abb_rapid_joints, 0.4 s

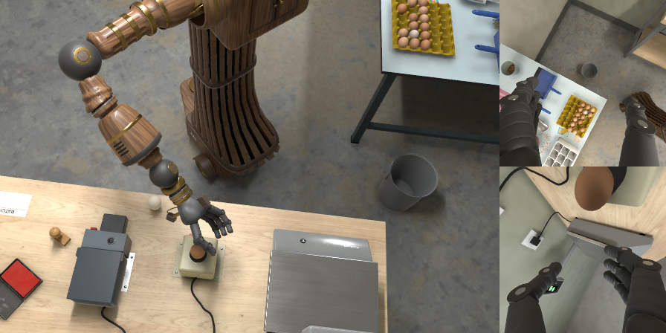R joints -33 97 101 -34 -4 -2, 603 -529 1085, 85 13 -51, -43 73 -53, 66, tips 0 -43 145, 23 41 147, 0 41 147, -23 41 147. L joints 26 98 74 -78 94 -124, 454 697 1382, 43 -7 -90, -32 -95 -8, 126, tips 0 76 145, 23 -74 147, 0 -74 147, -23 -74 147. Torso joints 860. Camera 897 -723 2321, -31 29 -91, 59 80 6
T_ROB_R: MoveAbsJ [-32.7,97.0,100.8,-34.5,-4.5,-1.7], vmax, fine, tool0;
T_ROB_R: g_MoveTo 65.7;
T_ROB_R: Set_thumb [0.0,-42.6,144.9];
T_ROB_R: Set_index [23.0,40.8,146.5];
T_ROB_R: Set_middle [0.0,40.8,146.5];
T_ROB_R: Set_ring [-23.0,40.8,146.5];
T_ROB_L: MoveAbsJ [26.4,98.5,74.2,-78.2,94.2,-124.0], vmax, fine, tool0;
T_ROB_L: g_MoveTo 126.1;
T_ROB_L: Set_thumb [0.0,75.8,144.9];
T_ROB_L: Set_index [23.0,-74.1,146.5];
T_ROB_L: Set_middle [0.0,-74.1,146.5];
T_ROB_L: Set_ring [-23.0,-74.1,146.5];
Set_torso [859.8];

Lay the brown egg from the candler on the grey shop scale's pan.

T_ROB_R: MoveAbsJ [-30.9,90.0,105.9,-15.2,-16.8,-12.9], vmax, fine, tool0;
T_ROB_R: g_MoveTo 66.2;
T_ROB_R: Set_thumb [0.0,-43.0,144.9];
T_ROB_R: Set_index [23.0,41.3,146.5];
T_ROB_R: Set_middle [0.0,41.3,146.5];
T_ROB_R: Set_ring [-23.0,41.3,146.5];
T_ROB_L: MoveAbsJ [25.7,99.0,74.0,-77.5,93.7,-124.2], vmax, fine, tool0;
Set_torso [858.9];
